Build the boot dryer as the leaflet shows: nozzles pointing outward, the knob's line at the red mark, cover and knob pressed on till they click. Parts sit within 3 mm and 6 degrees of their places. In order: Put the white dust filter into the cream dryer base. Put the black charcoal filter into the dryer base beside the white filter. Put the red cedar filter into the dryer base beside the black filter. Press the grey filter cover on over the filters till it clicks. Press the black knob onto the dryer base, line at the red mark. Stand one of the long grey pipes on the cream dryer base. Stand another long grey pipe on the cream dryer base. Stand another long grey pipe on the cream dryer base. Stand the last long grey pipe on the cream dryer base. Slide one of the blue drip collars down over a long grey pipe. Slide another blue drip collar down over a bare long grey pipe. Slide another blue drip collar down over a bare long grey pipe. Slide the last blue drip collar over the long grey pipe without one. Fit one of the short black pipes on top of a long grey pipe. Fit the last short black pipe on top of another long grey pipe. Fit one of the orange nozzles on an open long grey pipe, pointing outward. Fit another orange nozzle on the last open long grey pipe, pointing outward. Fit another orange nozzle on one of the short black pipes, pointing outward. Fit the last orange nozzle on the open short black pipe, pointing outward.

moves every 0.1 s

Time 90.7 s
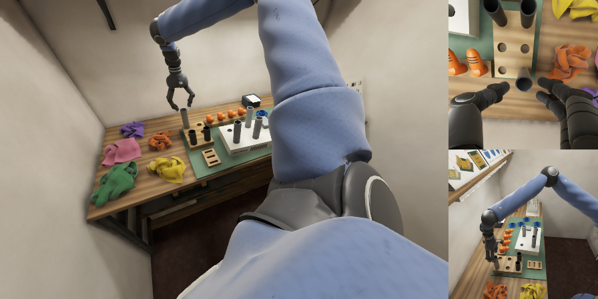C545 R440611450501600499408501460052t500462676i515537678m485537678e530488393 E454544

R500498498
hold
Rt500501500i500498500m500498500
R500505499t500504500i500495500m500495500
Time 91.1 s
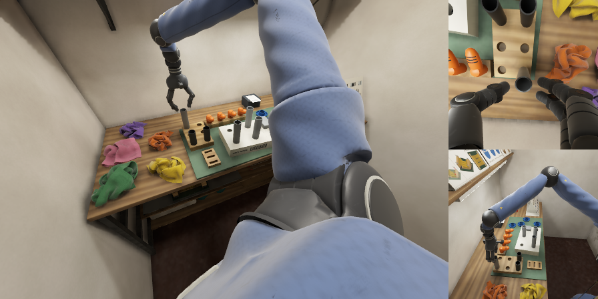C545 R440611450500600500408500460052t500462676i515537678m485537678e530489394 E454544

R500514499
R500518499t500504500i500495500m500495500
R500516499t500504500i500495500m500495500
R500510498t500504500i500495500m500495500
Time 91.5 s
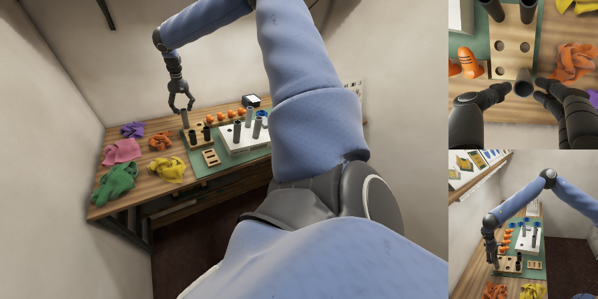C545 R440618450500600500408500460042t500467676i515531678m485531678e529492395 E454544

Rt500504500i500495500m500495500
Rt500504500i500495500m500495500
Rt500504500i500495500m500495500
Rt500504500i500495500m500495500
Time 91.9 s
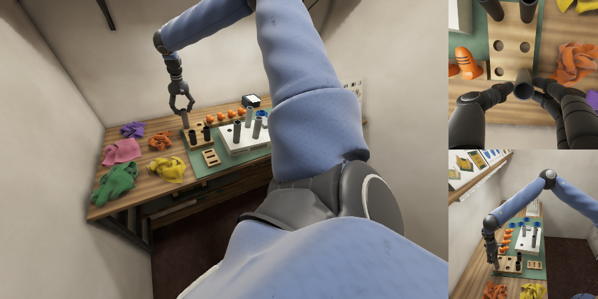C545 R440619450500600500408500460032t500471676i515526678m485525678e530492396 E454544

Rt500501500i500499500m500499500
Rt500508498i500494498m500494498
Rt500515495i500489496m500489496
Rt500520493i500485495m500486495
R501488499
R501474498i500484495m500485495
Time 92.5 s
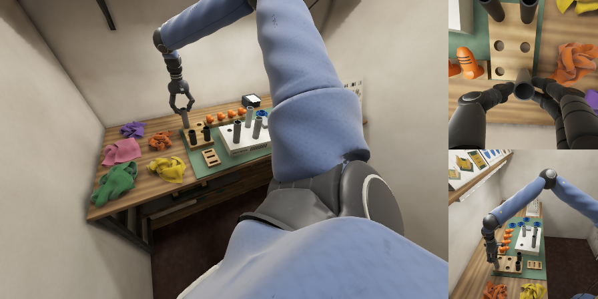C545 R440616450500600500408500460029t500473676i515525678m485524678e530492395 E454544

R511465495
R527464491
R541470489500501500500
R550478487500502500500
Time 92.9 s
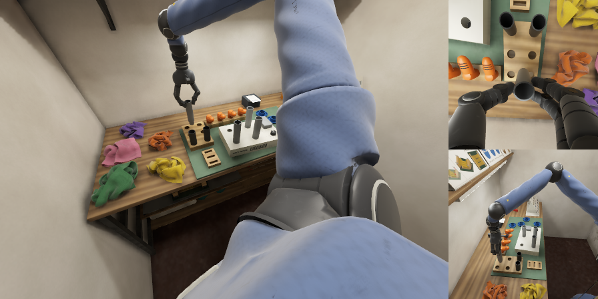C545 R450604448500600501408500460028t500473676i515524678m485523678e542484391 E454544

R553485486499502500500
R554487486499503499500e552504495
R553488486
R553488485500502499500
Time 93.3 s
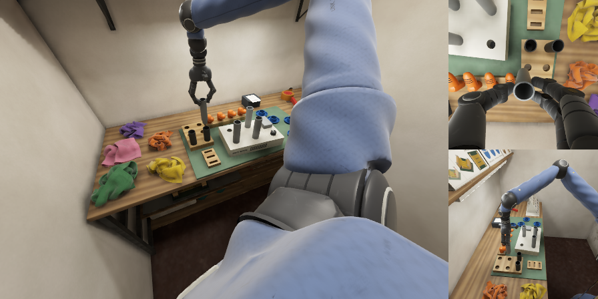C545 R475598442499600500407499464028t500473676i515524678m485523678e566484388 E454544

R554489485500503499500
R555490485
R554495485499502499500
R553500485499502499500
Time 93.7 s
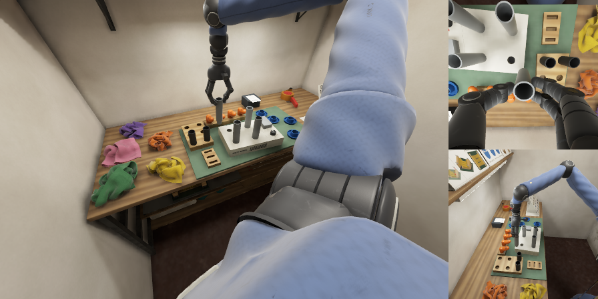C545 R497596436498600501406499467028t500473676i515524678m485523678e589489383 E454544

R542510488e534514491
R527519492500501498500e514500492
R512516496500501498500e500492495
R504506498e498496499
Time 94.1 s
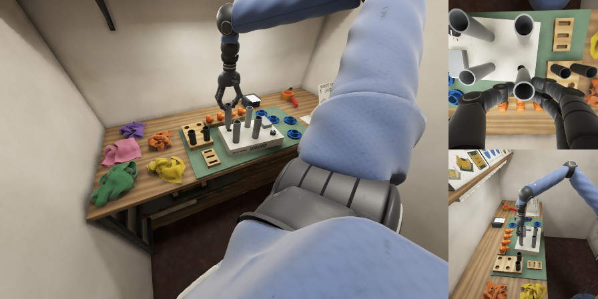C545 R507602434500600500405500468028t500473676i515524678m485523678e599490378 E454544

Re499500501
hold
hold
R500498498
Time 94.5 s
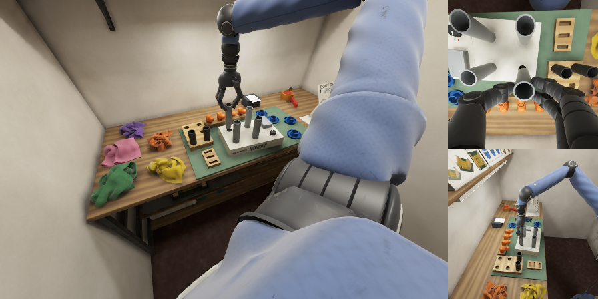C545 R507602434500600500405500468028t500473676i515524678m485523678e599490378 E454544

R500499498
R502500497e501500499
R504502497e501497497
R505502497500500501500e501496497
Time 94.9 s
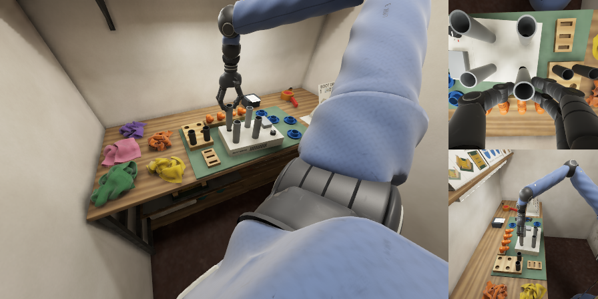C545 R508603433500600500405500468028t500473676i515524678m485523678e599488377 E454544

R504503497e501497498
R503503497
R500504498
R500504499
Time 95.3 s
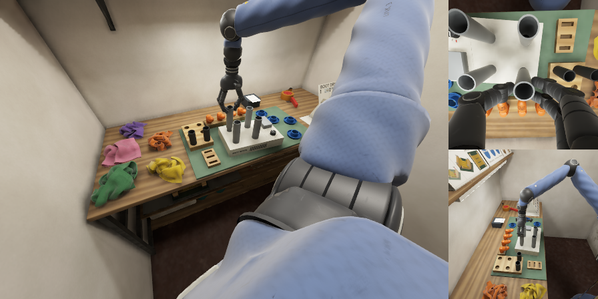C545 R509605433499600500405499468028t500473676i515524678m485523678e600488377 E454544

R500504498
R500502498
hold
hold
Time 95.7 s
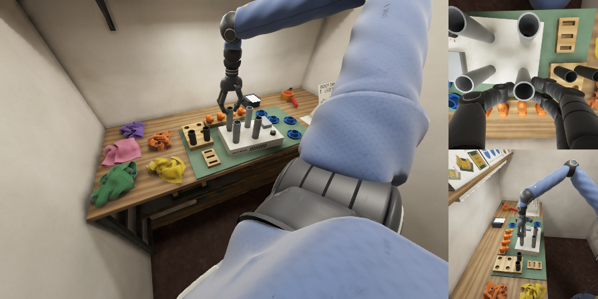C545 R509607433499600500405499468028t500473676i515524678m485523678e600488377 E454544

R500505498
R500511499
R500512499
R500508499
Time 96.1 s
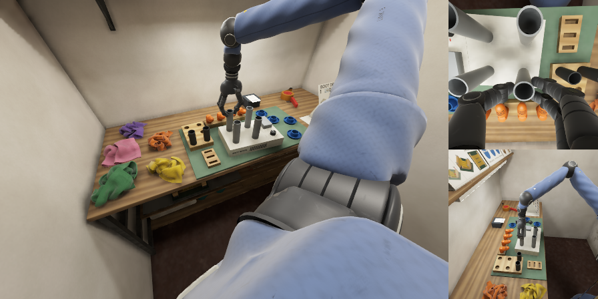C545 R509611433499600500405499468028t500473676i515524678m485523678e599490378 E454544

R500503498500500500500
hold
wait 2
R500499499t500509497i500492498m500493498
R500498498t500499500i500499500m500499500
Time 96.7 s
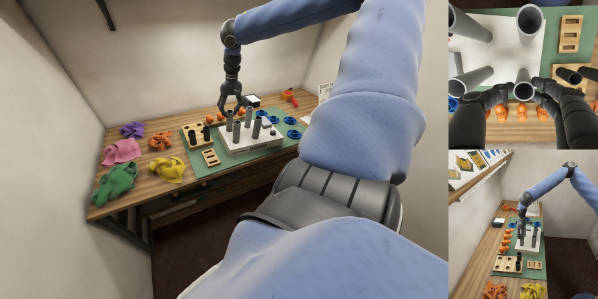C545 R509612433499600500405499468029t500473676i515524678m485524678e599491379 E454544

R500497498t500498500i500501500m500501500
R500496498t500498500i500503500m500503500
Rt500497500i500504500m500504500
Rt500493500i500510500m500510500
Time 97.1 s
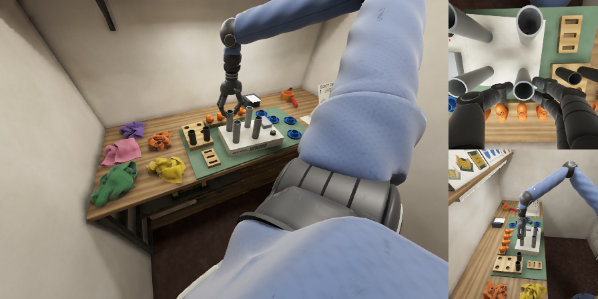C545 R509611433499600500405499468035t500469676i515527678m485526678e599490378 E454544

R500498499t500491500i500510500m500511500
Rt500495500m500508500
Rt500498500i500503500
R500496498t500497500i500504500m500504500
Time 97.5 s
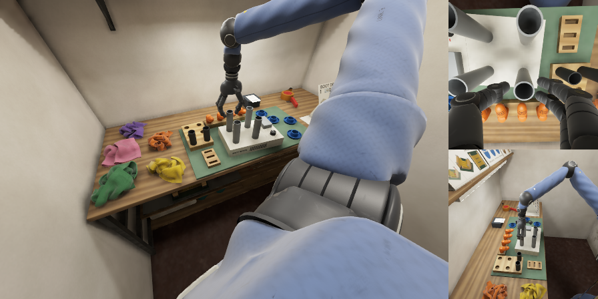C545 R509611433499600500405499468051t500462676i515536678m485536678e599490379 E454544

R500485498t500496500m500504500
R502471499
R508460503i500502500e499477485
R518458509e498469479
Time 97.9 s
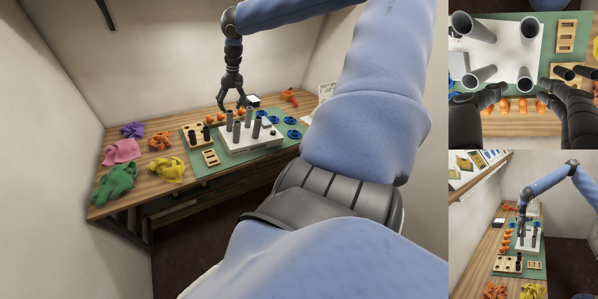C545 R511601434499600500405499468058t500459676i515539678m485539678e600485374 E454544

R531469517e504480483
R541485524
R547500527
R547508527
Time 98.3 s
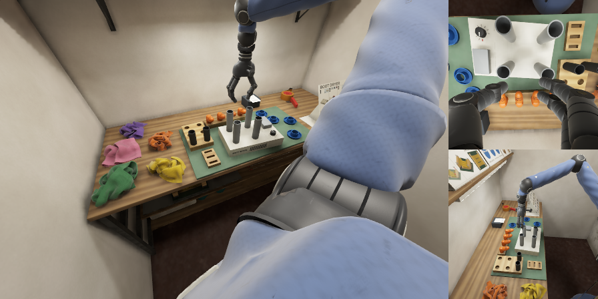C545 R526594444498600500405498468059t500458676i515540678m485540678e605481369 E454544

R546512526
R544513525
R544514524
R545515525
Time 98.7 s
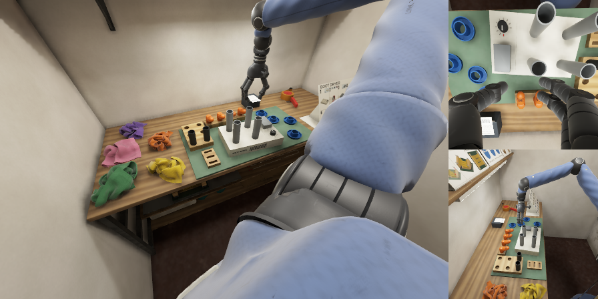C545 R545600455498600499405498468059t500458676i515540678m485540678e611486368 E454544

R545515526
R545515526
R545516525501500498500e498511508
R545517525e497512510
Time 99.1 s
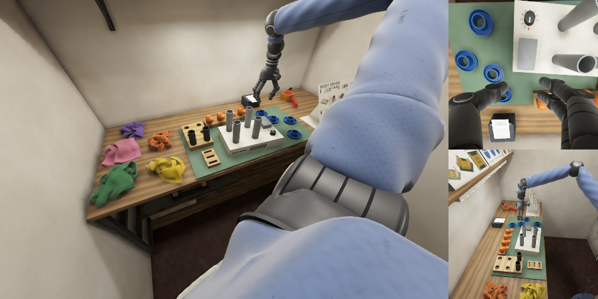C545 R562606465498600499405498468059t500458676i515540678m485540678e612491370 E454544

R543520524e498516512
R541525523
R537532520
R532538518
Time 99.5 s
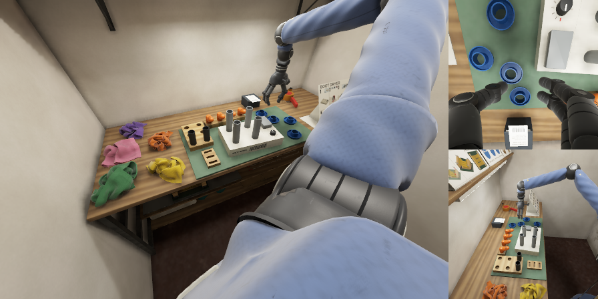C545 R582618476499600499405499468059t500458676i515540678m485540678e612497374 E454544

R525544514
R518547509
R509542503
R503532500
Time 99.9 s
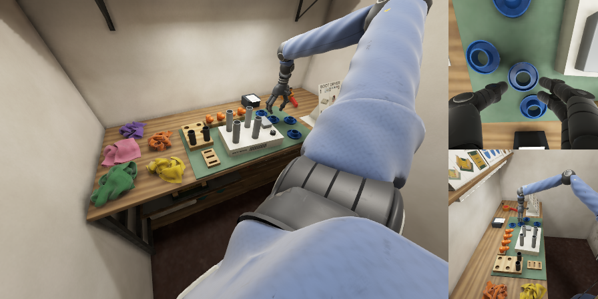C545 R589634481500600499405499468059t500458676i515540678m485540678e613509379 E454544

R500517499
R500505498
hold
hold
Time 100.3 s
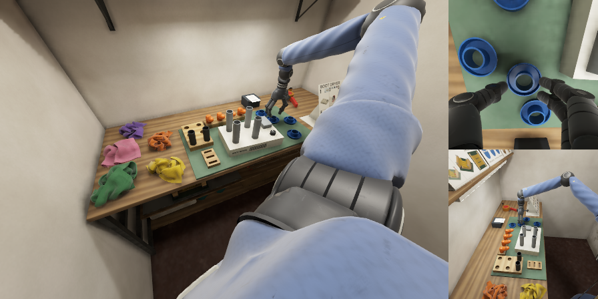C545 R590641481500600500405500468059t500458676i515540678m485540678e613512380 E454544

R499507498t500504500i500496500m500496500
R499515497i500495500m500495500
R500518497t500505500i500495500
R500513498t500505500i500495500m500495500
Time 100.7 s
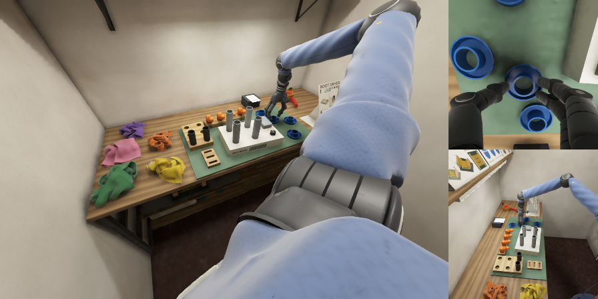C545 R590647481500600500405500468051t500462676i515536678m485536678e614515381 E454544

R500506498t500505500i500495500m500495500
Rt500505500i500495500m500495500
R499499498t500504500i500495500m500495500
Rt500504500i500495500m500495500
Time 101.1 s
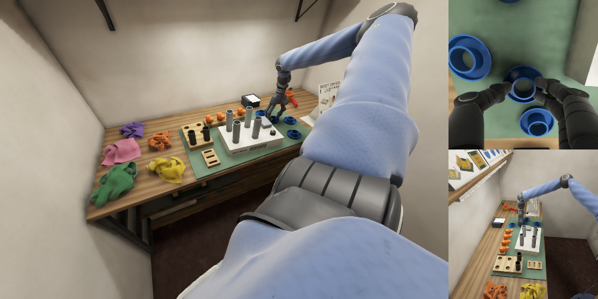C545 R590649481500600500405500468041t500467676i515531678m485531678e614516382 E454544

Rt500499500i500495500m500501500
Rt500503499i500498499m500498499
Rt500509498i500494498m500494498
Rt500515496i500491497m500489497
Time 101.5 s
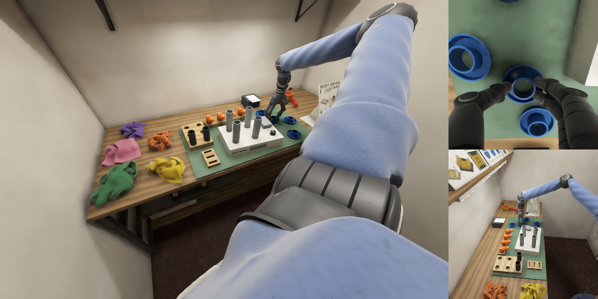C545 R589649481500600500405500468040t500467676i515529678m485530678e614516381 E454544

R500496498t500515496i500489497m500489497
R499484497t500515496
R497470496i500488497m500489497
R491457492499500499500
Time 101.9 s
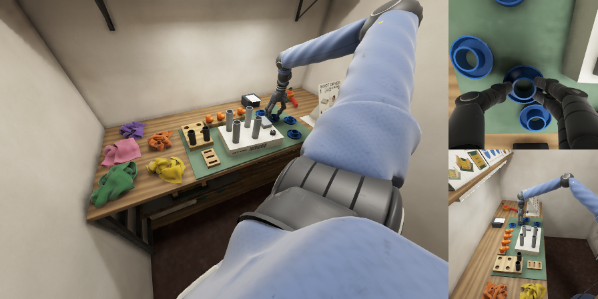C545 R589644481500600500405500468038t500469676i515529678m485530678e614513380 E454544

R485451488497500499500
R477451483496500499500
R472455480496500499500
R468459478496500499500e481474499
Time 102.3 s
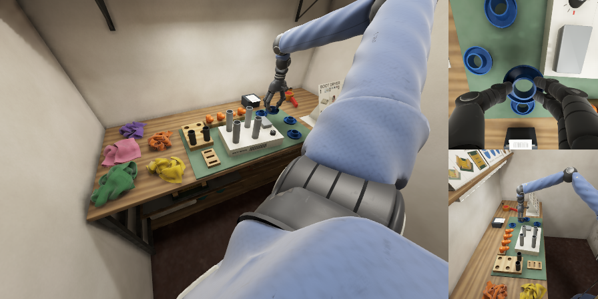C545 R582627476501600497405500468037t500469676i515529678m485530678e611501377 E454544

R466462476496500499500
R464464474495500499500
R463465474495500499500e474472499
R462467473495500499500e468466498
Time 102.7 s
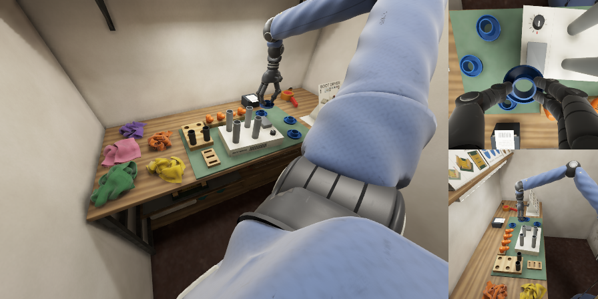C545 R566609465503600491405500468037t500469676i515529678m485530678e604488374 E454544

R460468472495500499500e471471498
R460470472495500499500e477479499
R460473472496500499500e473477498
R459480471496500500500e470475496
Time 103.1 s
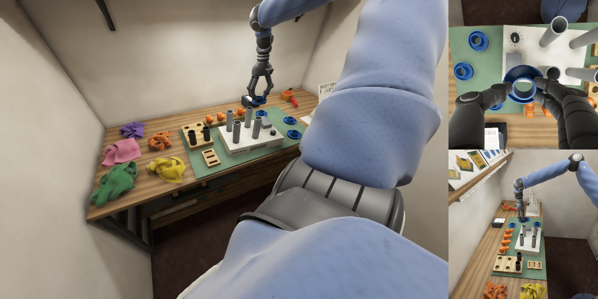C545 R550598454506599486405501468037t500469676i515529678m485530678e595476370 E454544

R459487471496500500500
R470503478497500500500
R483516487
R494516494
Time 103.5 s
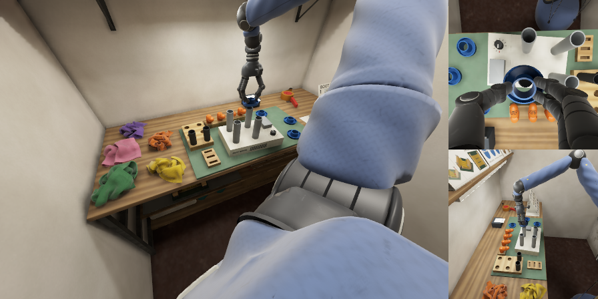C545 R538598446507598483405501468037t500469676i515529678m485530678e589472371 E454544

R498505498
hold
hold
hold
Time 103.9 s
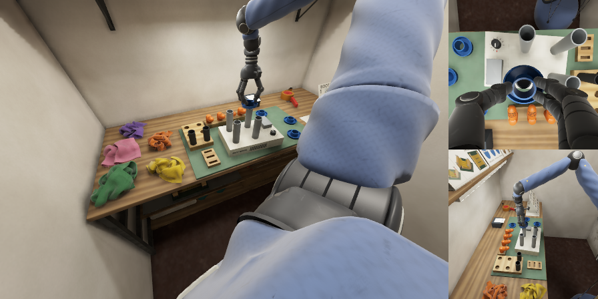C545 R537599445506598483405500468037t500469676i515529678m485530678e589473371 E454544

hold
R501502498499500500500
R501504497
R501503495
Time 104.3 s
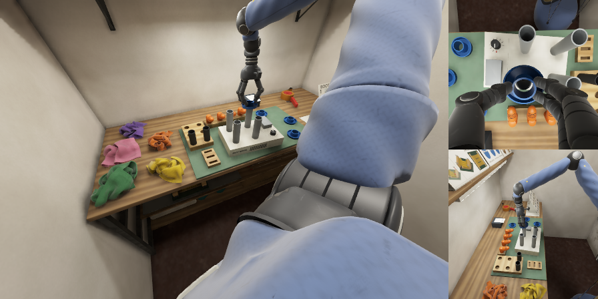C545 R537601445506598482405500468037t500469676i515529678m485530678e589474372 E454544

R502501493
R502500493504500502500
R502501494509500503500
R502502495512500504500
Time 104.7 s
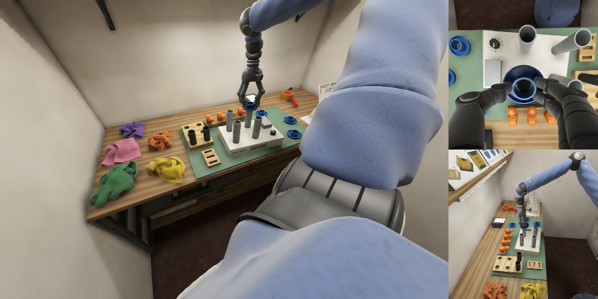C545 R538602443504599485405500468037t500469676i515529678m485530678e598475369 E454544

R501502495513500504500
R499501497509500503500
hold
hold
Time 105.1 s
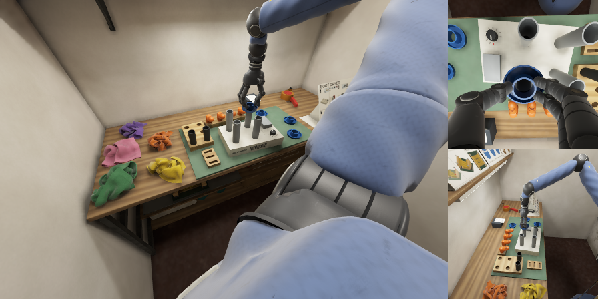C545 R537603443500600500405500468037t500469676i515529678m485530678e607479365 E454544

hold
hold
hold
R501498497
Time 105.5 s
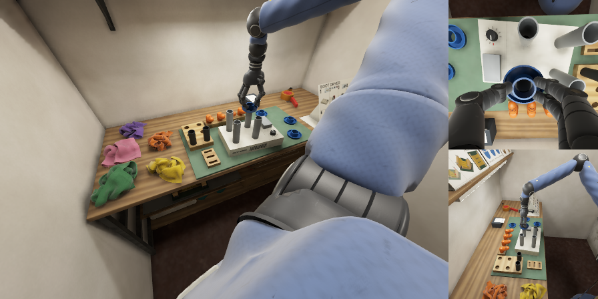C545 R538603443500600500405500468037t500469676i515529678m485530678e608479365 E454544

R501498497
R501497498
hold
hold
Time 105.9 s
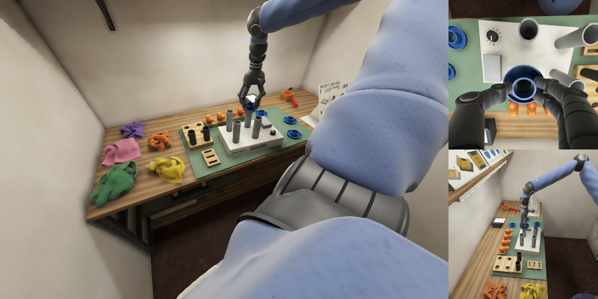C545 R538603442500600500405500468037t500469676i515529678m485530678e608479364 E454544

hold
R500512498
R500525499
R500533499
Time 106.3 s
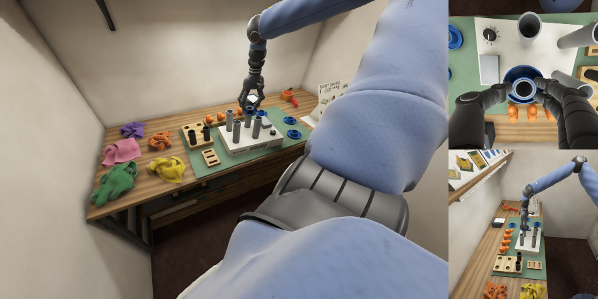C545 R538610443500600499405500468037t500469676i515529678m485530678e608482367 E454544

R499533499
R499534498e499520515
R500533498
R500529499
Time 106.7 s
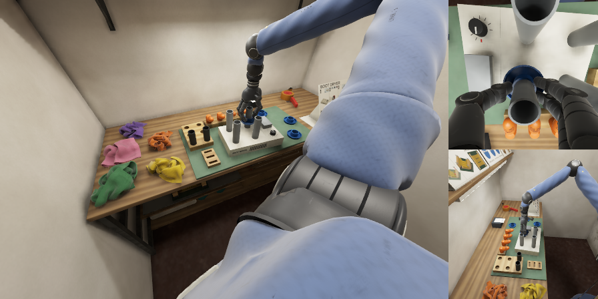C545 R538625442500600499405500468037t500469676i515529678m485530678e608489372 E454544

R500526499
R500520498
R500514498
R500506498
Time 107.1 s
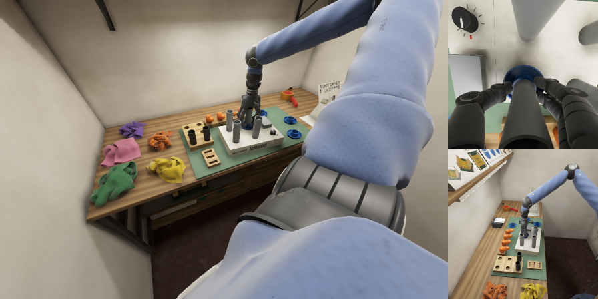C545 R538634442500600499405500468037t500469676i515529678m485530678e609495375 E454544

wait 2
R500499499
hold
R500498499t500507498i500494498m500494499
R500497499t500499500i500499500m500499500
R500496499t500498500i500502500m500502500
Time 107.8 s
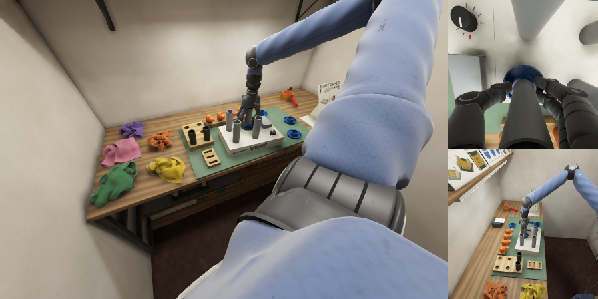C545 R538634442500600500405500468039t500468676i515529678m485530678e609495375 E454544

Rt500498500i500503500m500503500
R500496498t500497500i500504500m500504500
Rt500492500i500509500m500508500
hold
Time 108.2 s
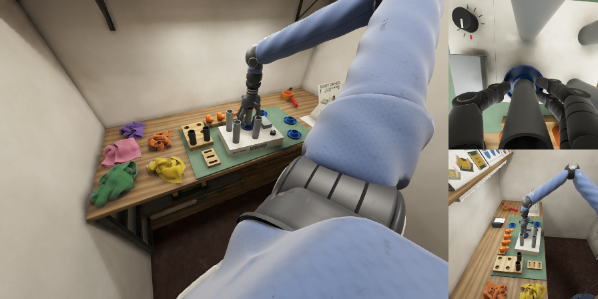C545 R538633442500600500405500468051t500462676i515535678m485536678e609495375 E454544

Rm500506500
Ri500503500
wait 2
R499499499
hold
